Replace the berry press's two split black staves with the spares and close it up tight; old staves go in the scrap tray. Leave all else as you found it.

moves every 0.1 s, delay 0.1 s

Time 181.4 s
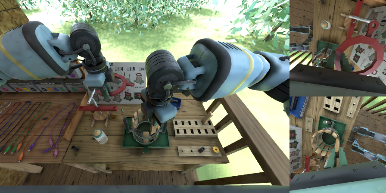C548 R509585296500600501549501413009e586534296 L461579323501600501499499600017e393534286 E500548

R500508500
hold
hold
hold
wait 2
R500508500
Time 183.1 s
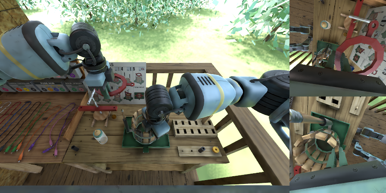C548 R509609296500600501550501413009e586548296 L461579323501600501499499600017e393534286 E500548

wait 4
R500502500
hold
R500503500
hold
hold
R500501500500500500512
R500498501
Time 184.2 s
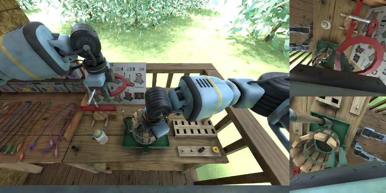C548 R509610296500600501550501413011e586548297 L461579323501600501499499600017e393535286 E500548

R500488501
R500479500500499501507
R499473499500496501500
R498471500500491500500
R495474500501478499500
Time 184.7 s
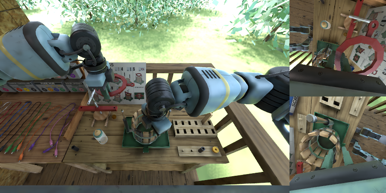C548 R509601296500600501553501415028e586544297 L461579323501600501499499600017e393535286 E500548

R492479500501465500500
R490486499500458500500
R489491499500455500500
R489495499500454500500e488496503
R489498500500453500500e489496502 Le500498501
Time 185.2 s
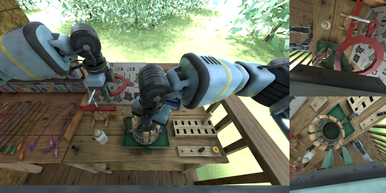C548 R504592296500600501595500469028e582539298 L461579323501600501499499600017e393535286 E500548

R489500500501453500500
R489501499501453500500
R490504499500454500500
R490506500500454500500
R490510500500456501500
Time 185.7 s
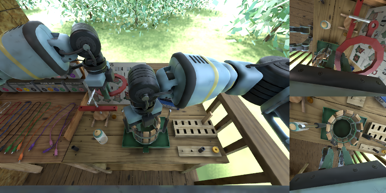C548 R499593296500600500586500551028e576539299 L461579323501600501499499600017e393534286 E500548

R491514500500462501500
R493516500500473500500
R496516500501485500500
R499510500
hold
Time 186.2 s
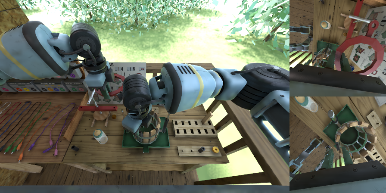C548 R495601296501600500550500587028e572544299 L461579323501600501499499600017e393534285 E500548

R500500500500500500500
R500500500
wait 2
R500511500
R499521501499500500500
R499523501
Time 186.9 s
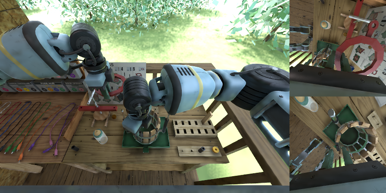C548 R495602296500600500549499587028e571545299 L461579323501600501499499600017e393534286 E500548

R499517501
R500509499
R500503500
hold
R500500500500500500472
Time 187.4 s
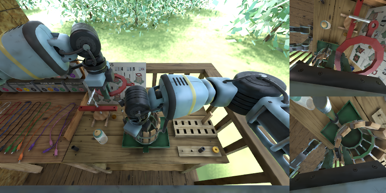C548 R495610296501600499549500587028e571550299 L461579323501600501499499600017e393534286 E500548

hold
hold
hold
hold
hold
R500489500
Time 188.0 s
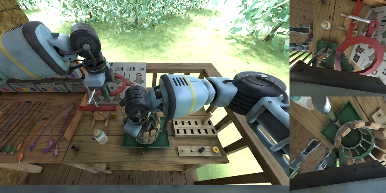C548 R495610296501600499549500587009e571550299 L461579323501600501499499600017e393534285 E500548

R500478500e500485501
R500469500e501481501
R500465500e500479501
R500463500
R500464500
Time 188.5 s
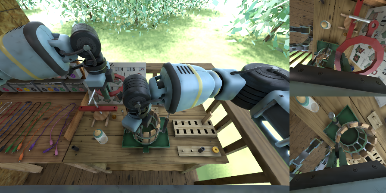C548 R495598296500600500549500587009e571543299 L461579323501600501499499600017e393534286 E500548

R500464500
R500464500
R501463502
R503464505501499501500
R511472516503498504500
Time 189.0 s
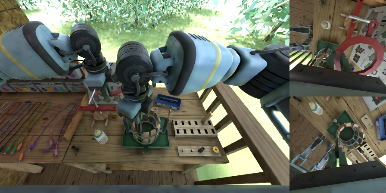C548 R495579296500600499549500587009e571532299 L461579323501600501499499600017e393534286 E500548

R519482527505497507500
R526493537507496510500
R529503542508495511500
R529510543508495512500
R529514543509495512500
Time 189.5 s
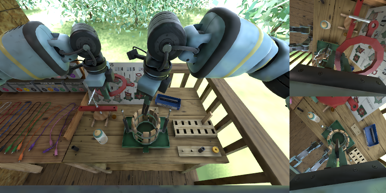C548 R505571311486599508544499590009e587532296 L461579323501600501499499600017e393534285 E500548

R530516543509495511500e538520484
R529518542509495510500e534519483
R529519541510495510500
R528521540510496510500
R528525540509496510500
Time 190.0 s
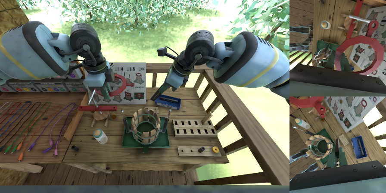C548 R520579334465591521535492593009e607544288 L461579323501600501499499600017e393534285 E500548

R527528539509496510500
R526532537509496509500
R524537533508497508500
R519543527507498506500
R514546521506498505500
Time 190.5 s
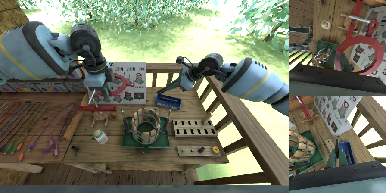C548 R534596354448580531530484594009e614557280 L461579323501600501499499600017e393534286 E500548

R508538511504499503500
R504528504
R500513501
R499505500
hold
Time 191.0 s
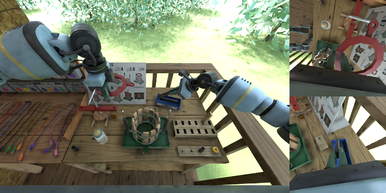C548 R538613360444575534530480593009e613566278 L461579323501600501499499600017e393534286 E500548

hold
hold
R499507499500500500507
R498516498e498504500
R499523498e497507500
R501523499500500500507
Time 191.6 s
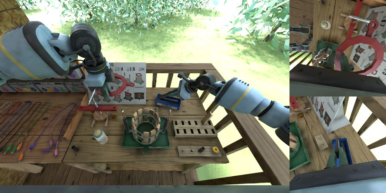C548 R538616360444576534530480593009e613567278 L461579323501600501499499600017e393534286 E500548

R506522499499500498500
R513519498498501495500
R517520497497502492500
R520525496496502489507
R518526498495501489500 L500500501
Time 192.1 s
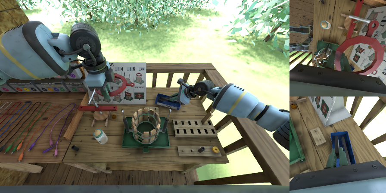C548 R542626360448578534530479593010e612570278 L461579323501600501499499600017e393534286 E500548

R515524500496502490500
R513522500497502491500
R510521500497501491500
R507517501498501493500
R505513501498501495500
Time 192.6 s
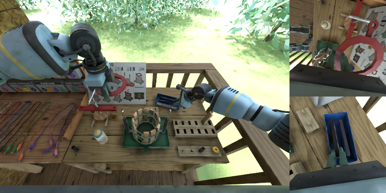C548 R550638359462587531530480593010e609571279 L461579323501600501499499600017e393534286 E500548

R504508500
R501503500499500498500
hold
hold
R500501500
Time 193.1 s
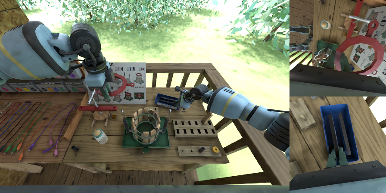C548 R551641360466589529530480594010e608572280 L461579323501600501499499600017e393534286 E500548

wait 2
R500499500500500500510
R500497499500500500509
R503489497
R506481494500500500510
R509474493
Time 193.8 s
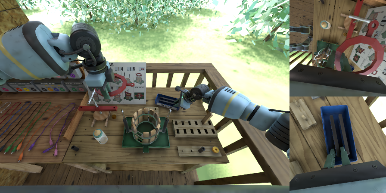C548 R551640359466589529530481594018e609571279 L461579323501600501499499600017e393534285 E500548

R510470492499500500500
R510463491497504500500
R510458490494509500500e515476496
R515460484490516500500
R521465477486523500500
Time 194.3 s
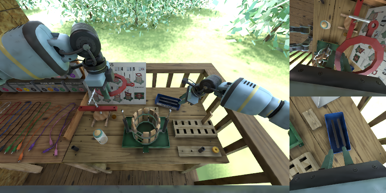C548 R556622354468591528536484592029e618562276 L461579323501600501499499600017e393534285 E500548

R524474473485527499500
R525478472485530498500
R525483472485531497500
R526485471486532496500
R527488470487532495500
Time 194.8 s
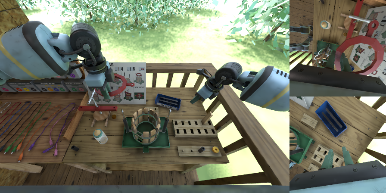C548 R569608341482597517576503565029e626553270 L461579323501600501499499600017e393534285 E500548

R527490470488532495500
R526495471489532494500e510491488
R523501474491529494500
R516508482494521495500
R509513489496511497500
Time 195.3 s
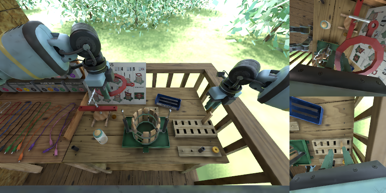C548 R583604325497600503599502512029e632548263 L461579323501600501499499600017e393534286 E500548

R504510496498504498500
hold
R500500500500500500500
hold
hold
R499511499500499500500
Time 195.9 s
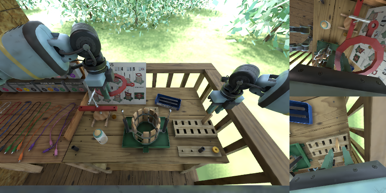C548 R585607323501600500600499501029e633550262 L461579323501600501499499600017e393534286 E500548

R499521498500498500500
R499523498
R500517500
R499510500
hold
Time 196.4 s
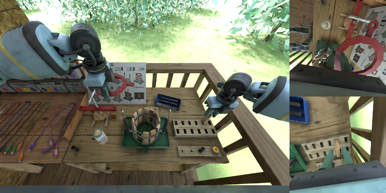C548 R585616322501600500600499503029e632553262 L461579323501600501499499600017e393534285 E500548

hold
R500500500500500500471
hold
hold
hold
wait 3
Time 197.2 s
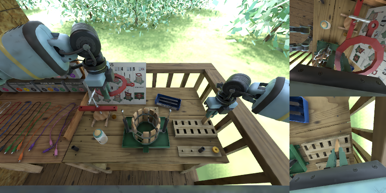C548 R585617322501600500600499503009e632553262 L461579323501600501499499600017e393534285 E500548

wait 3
R500489500
R500477500
R499467499
R495461496500498500500
R483456490500494500500e501483502
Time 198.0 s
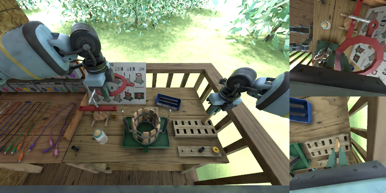C548 R585608322501600500600499503009e633550262 L461579323501600501499499600017e393534285 E500548

R471457483500490500500
R461464477500486500500
R454473473499484500500
R451480471499483501500
R450484473500483501500e482493523
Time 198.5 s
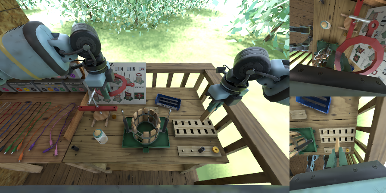C548 R569588312501600501597499523009e630544267 L461579323501600501499499600017e393534286 E500548

R449485476500483501500
R446485478500482500500
R445485482500482500500
R445485486500482500500
R444484490500482501500e452487531
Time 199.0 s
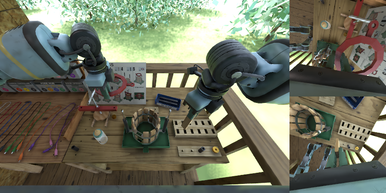C548 R541580300501600501585499553009e614540283 L461579323501600501499499600017e393534286 E500548

R444485493500483501500
R442486496500483501500
R443489498500483500500e447479518
R446495499501484500500e449480513
R451502499501485501500e454492509
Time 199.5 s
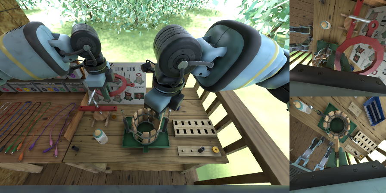C548 R510573296501600501563499578009e586533296 L461579323501600501499499600017e393534286 E500548

R466510499500489501500
R483512501500495501500
R495512500
hold
hold
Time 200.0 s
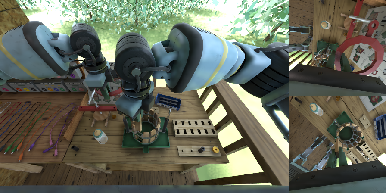C548 R495577296500600501550499587009e571532299 L461579323501600501499499600017e393534285 E500548

hold
hold
R501502500499499500500
R501506500498499500500
R500513500
R500519500
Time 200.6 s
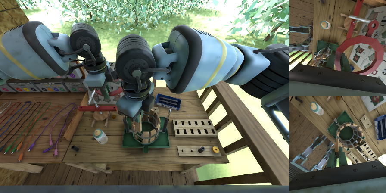C548 R495578296500600500549500587009e571533299 L461579323501600501499499600017e393534286 E500548

R500521500
R500519500
R500514500
R500508500
R500504500
